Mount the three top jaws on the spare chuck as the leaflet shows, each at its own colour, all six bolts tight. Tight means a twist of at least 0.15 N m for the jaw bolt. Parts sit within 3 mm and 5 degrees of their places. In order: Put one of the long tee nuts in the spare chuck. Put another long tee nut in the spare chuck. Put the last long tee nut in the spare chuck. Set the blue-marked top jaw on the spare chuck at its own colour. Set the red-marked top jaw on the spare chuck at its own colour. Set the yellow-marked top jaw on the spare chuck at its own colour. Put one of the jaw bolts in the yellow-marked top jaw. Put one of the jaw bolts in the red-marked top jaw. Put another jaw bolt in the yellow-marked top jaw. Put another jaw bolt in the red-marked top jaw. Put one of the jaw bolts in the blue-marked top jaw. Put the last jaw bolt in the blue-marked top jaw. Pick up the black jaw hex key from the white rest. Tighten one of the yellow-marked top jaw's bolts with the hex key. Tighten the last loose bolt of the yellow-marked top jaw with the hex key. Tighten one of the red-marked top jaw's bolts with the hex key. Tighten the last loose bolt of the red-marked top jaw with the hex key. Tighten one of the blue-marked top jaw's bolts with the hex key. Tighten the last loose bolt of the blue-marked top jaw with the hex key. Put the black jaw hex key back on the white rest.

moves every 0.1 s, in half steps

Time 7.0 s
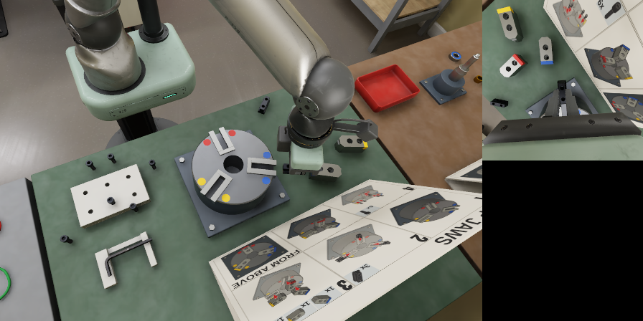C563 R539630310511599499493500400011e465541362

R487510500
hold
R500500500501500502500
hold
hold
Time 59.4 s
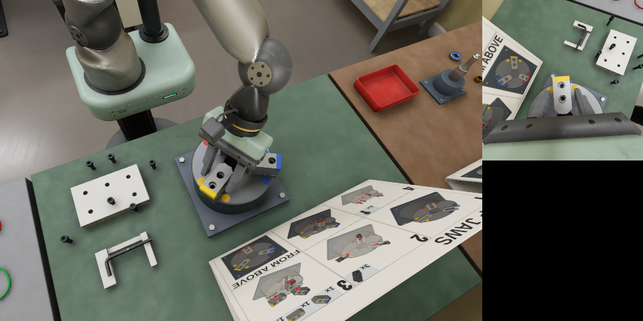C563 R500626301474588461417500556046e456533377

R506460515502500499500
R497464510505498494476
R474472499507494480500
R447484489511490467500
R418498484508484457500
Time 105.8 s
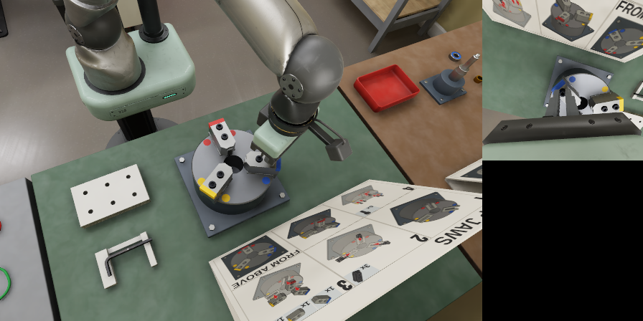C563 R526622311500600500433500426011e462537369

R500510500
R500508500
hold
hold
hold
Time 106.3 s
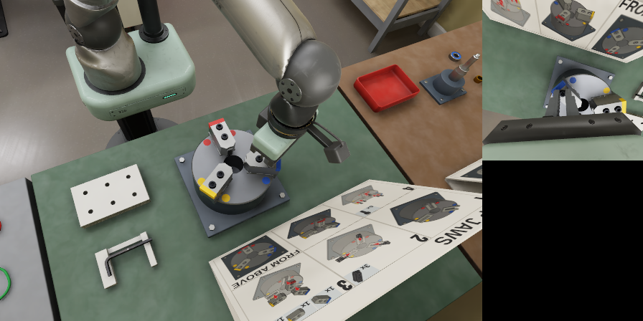C563 R526624311500600500433500426011e462538369

R500500500500500500514
R500500500500500500512
hold
hold
hold
hold
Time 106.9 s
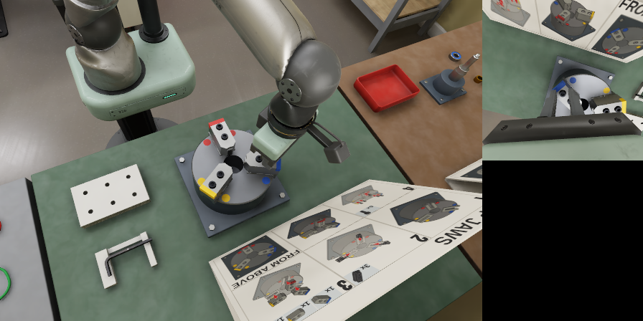C563 R526624311500600500433500426023e462538369

R497484500
R492468496496496498490
R475462486490488493500
R453468477482478489500
R427478465474470485500
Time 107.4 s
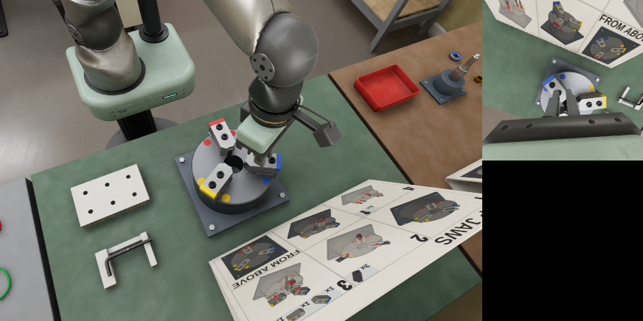C563 R519616307508599490443496418013e454534373

R407488455465464483500
R396496448463462487500
R395502449465462496500
R393512447472462506500
R393518447478462514500
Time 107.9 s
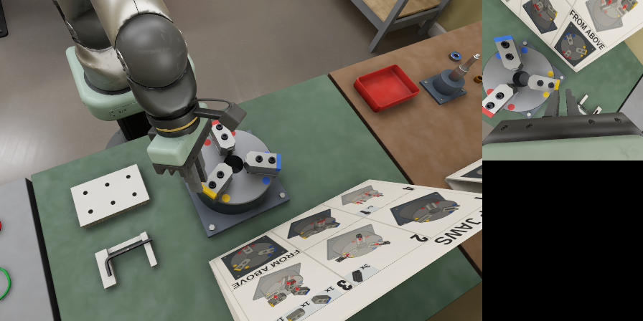C563 R490617292521592466475472407013e435528383

R396524448483464520500
R397528449488464524500
R400538450490464523500
R401548451490462520500
R411560457489462516500
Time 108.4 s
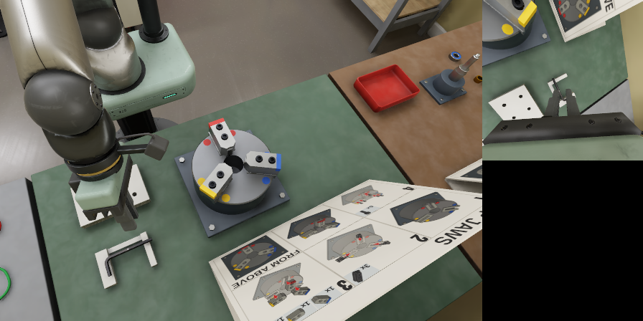C563 R462628278516591462515460410013e434528378

R424572462486464511500
R445576473482466506500
R465572483484472505500
R485556486488484504500
R499538488
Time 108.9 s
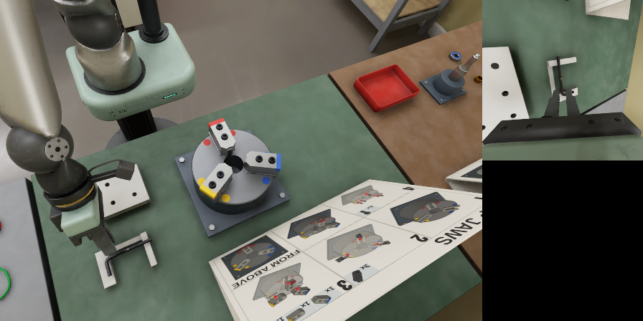C563 R451646272521587455537450421013e431532364

R504518495497498500500
hold
hold
hold
R502508496
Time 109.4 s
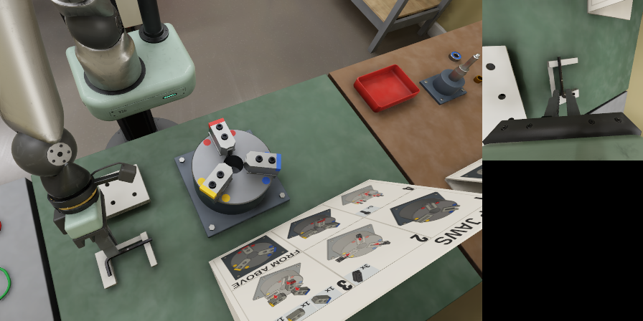C563 R452647272522586454537450422013e430533362

R505516494503500500500
R507520492
R505516494
R501508494
R502504496
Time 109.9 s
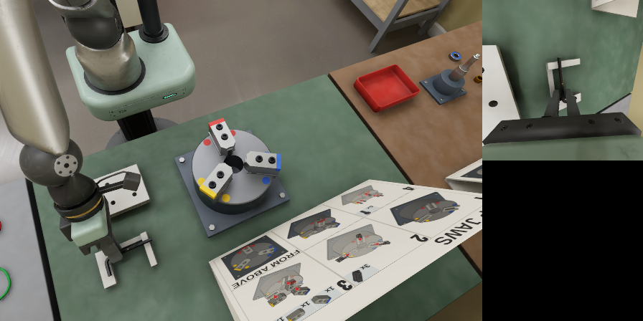C563 R453651270521587456538451421013e431534358

R502502499
hold
hold
R500500500500500500488
hold
hold
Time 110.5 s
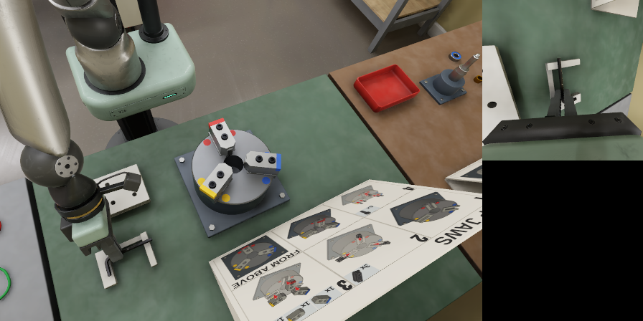C563 R453651270521587456538451422006e431535357

hold
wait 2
R500482500502500499500
R501462502507504492500
R507442502521516482500
R512426503537526470500
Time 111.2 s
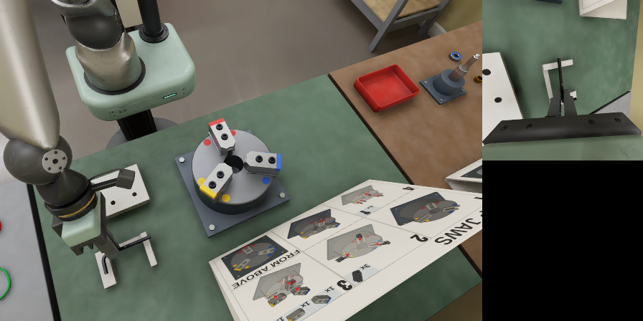C563 R453646270524588459533453418006e432533361

R526408511553536463500
R539398519565544459500
R558402527573548461500
R575412534578548464500e517512470
R590426540583544471500
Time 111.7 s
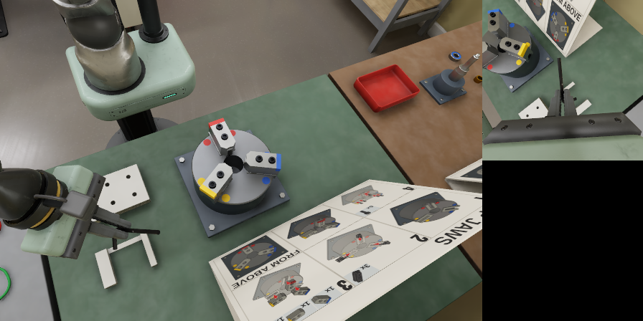C563 R466618276549587501482511402006e434534360

R601440545584542475500
R605458547586540481500
R607472550586536486500
R597488543580528490500
R579500536568522494500
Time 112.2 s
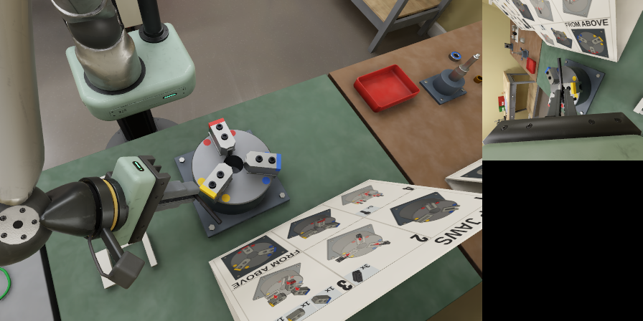C563 R493608289567562540460577450006e441540349

R555516524548514497500
R531524515529508499500
R512526506513504498500
R503524500
R499514498500500500500
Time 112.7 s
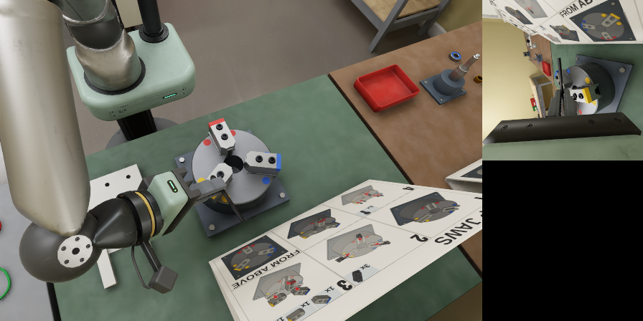C563 R501613293572549550458587474006e444544343

R500506500
hold
hold
hold
R500504500502500499500
R500508503
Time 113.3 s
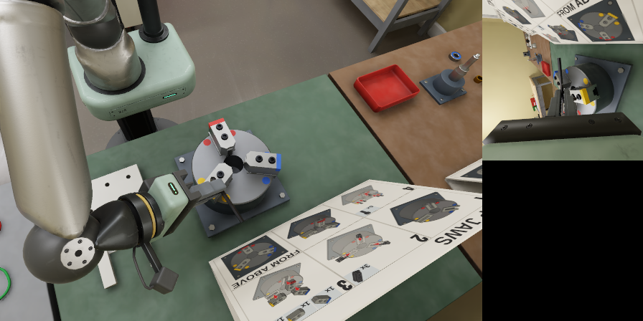C563 R501615293572549550458587475006e444544342

R501508502502502499500
R500506500
R500506500
R500504500
R500506500
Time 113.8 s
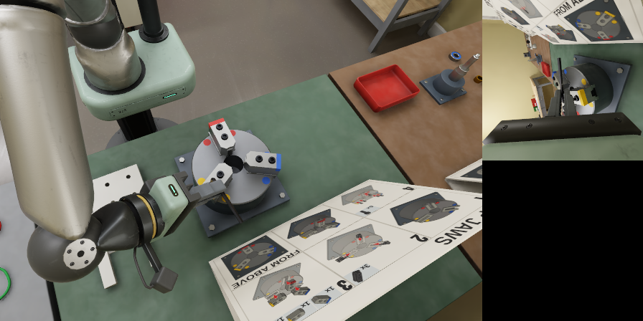C563 R502616293572548550458588476006e444545342

R500506500
R500504500
hold
hold
R500500500500500500515
hold
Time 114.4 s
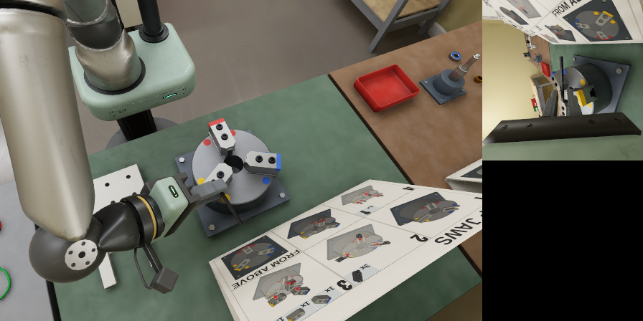C563 R502617293572548550458588476021e444545341

hold
hold
R500500500495498506500
R500502500486498518500
R500502500478500534500
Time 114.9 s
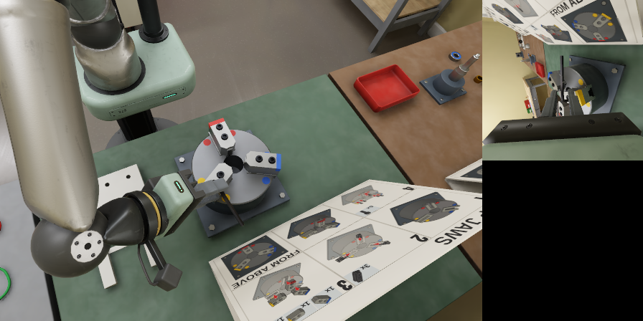C563 R502617293569555548453584471021e445544344

R498502501469500548500
R498504501463498557500
R498504501463498560500
R499504498461498561500
R499502498461496561500
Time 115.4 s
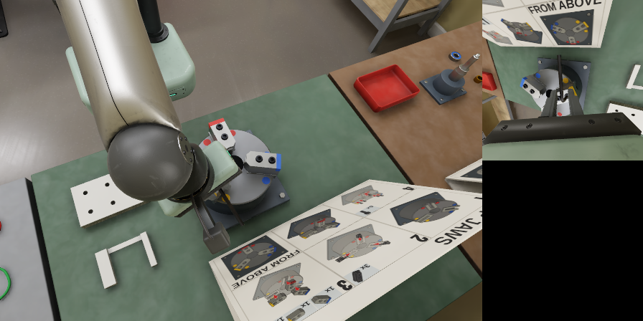C563 R501618293523595519420530448021e451537359

R500500500467498552500
R500502500476498538500e530500530
R499500498485498524500
R500500500493500510500
hold
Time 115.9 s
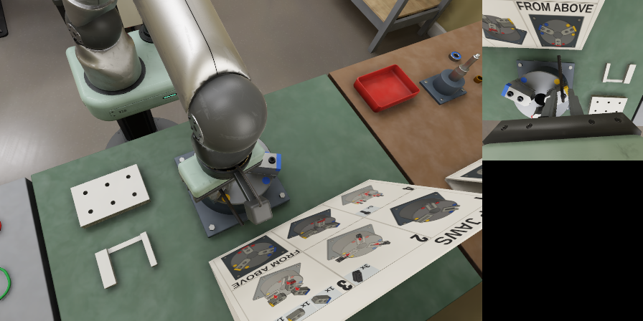C563 R501618293498600503417500445021e457536366

hold
hold
hold
R480504477496500498540
R464504455495500496540
R458502454498498497540
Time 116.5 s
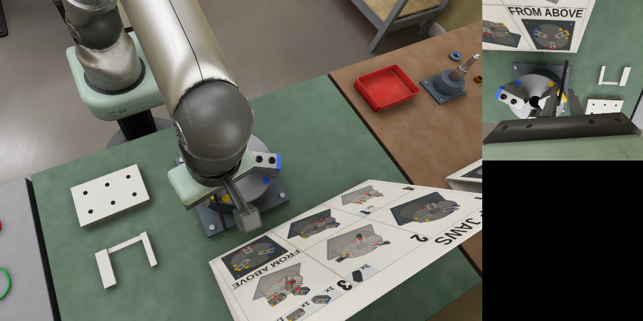C563 R497619288500600501417500445021e456536365

R462502466499496498540
R451502481498496501540
R440500500498496501520
R444498525500494500500
R461500549500494500500
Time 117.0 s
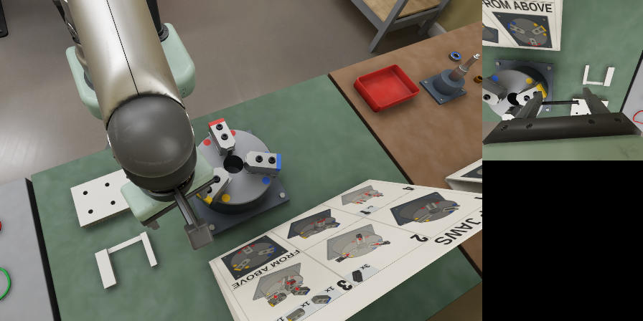C563 R483619285500600500419500441080e450534366

R491500562500494500500
R520500560500494500500
R548500541501494502500
R564500519501494502500
R564502485500494500500
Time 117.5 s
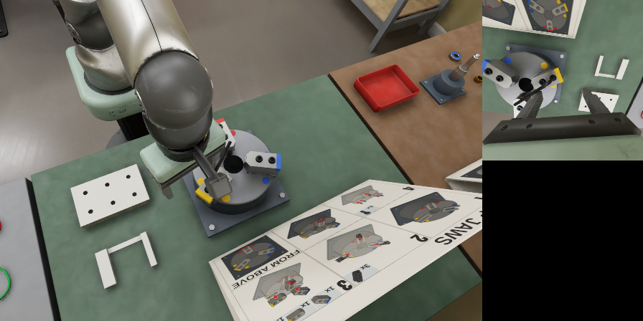C563 R490619298500600500422500437080e448532372

R552500459500494500500
R525502439502494499500
R498502434502494499500
R467500445500496500500
R445500466497496500500
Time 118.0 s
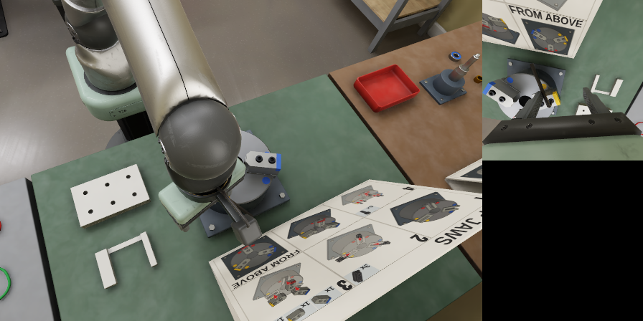C563 R494619283500600501426500433080e455537361

R436500498499494498500
R442500526500494500500
R465500551500494500500
R491500564500494500500
R523500558500494500500
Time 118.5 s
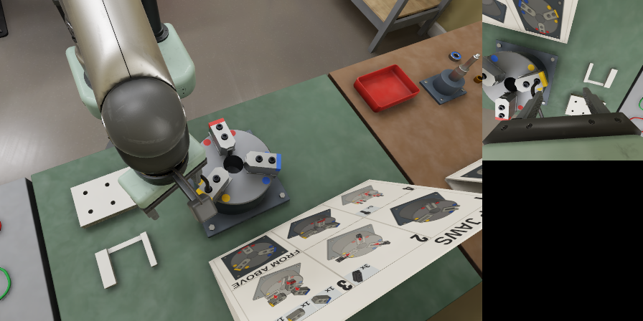C563 R483619291501600500430501429080e446532369

R549500543501494502500
R565500514501494502500
R565500484500494500500
R549502456500494500500
R526502438500494500500
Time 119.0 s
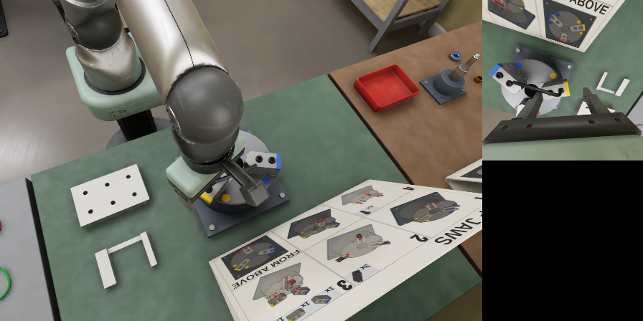C563 R497619292500600500434500425080e453535366

R492502436500496500500
R464500445500496500500
R446500471499494498500e490498493
R437502499499494498500
R445500531500494500500
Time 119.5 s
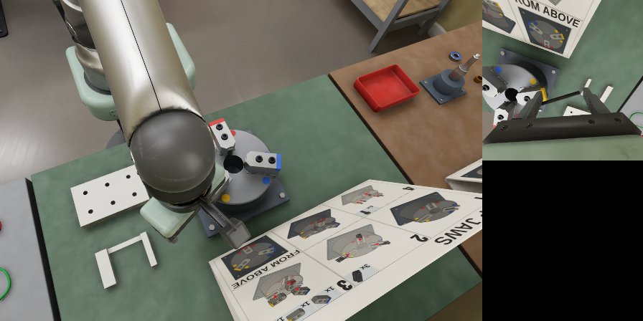C563 R488620282500600500438500422080e452536361

R463498550500494500500
R495498561500494500500
R527500560500494500500
R553502541501494502500
R565500514501494502500
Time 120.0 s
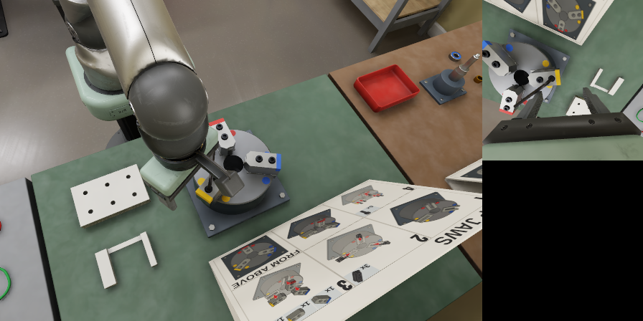C563 R489619295501600500442500418080e447532370

R563502481500494500500
R549502456500496500500
R519500438500496500500
R491500434500494500500
R462500449500494500500
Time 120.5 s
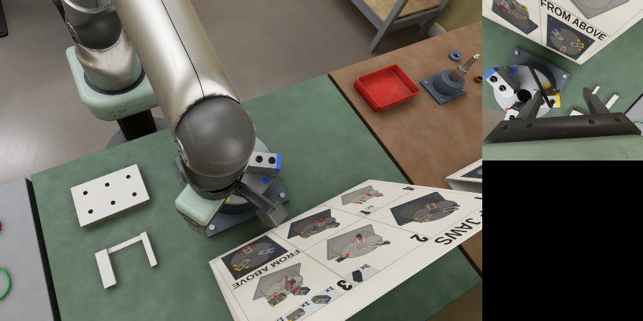C563 R498619284500600500447500415080e456538360

R444502472500494500500
R437500502499494498500
R445500531499494498500
R469500553500494500500
R498500564
